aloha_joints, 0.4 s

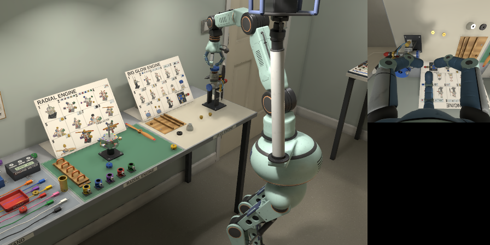R joints 36 19 83 5 70 -79, 423 -300 1101, 1 -1 -100, 75 67 0, 25, tips 0 -20 133, 18 10 133, -17 10 133. Torso joints 268. Base. Camera -341 1642 1871, 38 -79 -48, -90 -44 2
[0.630, 0.339, 1.453, 0.089, 1.217, -1.383, 0.17, 0.000, -0.020, 0.133, 0.018, 0.010, 0.133, -0.017, 0.010, 0.133, 0.268, 0.000, 0.000, 0.000]

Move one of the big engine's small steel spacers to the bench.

[0.696, 0.554, 1.119, 0.095, 1.344, -1.440, 0.17, 0.000, -0.020, 0.132, 0.018, 0.010, 0.133, -0.017, 0.010, 0.132, 0.268, 0.000, 0.000, 0.000]
